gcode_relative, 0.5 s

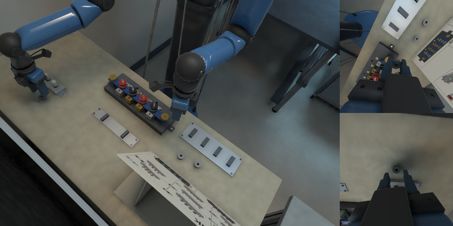R 473 -392 849, 0 1 -100, 1 -100 -1, 39. L 377 134 958, 0 1 -100, 98 19 0, 24. Base. Camera 787 203 1588, -53 -12 -84, -41 90 13

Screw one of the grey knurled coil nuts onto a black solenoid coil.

T1 G91 G1 X0.0 Y-0.8 Z-7.8
T2 G91 G1 X-25.3 Y-86.8 Z5.0 A0.0 B-0.2 C28.2 S14.6
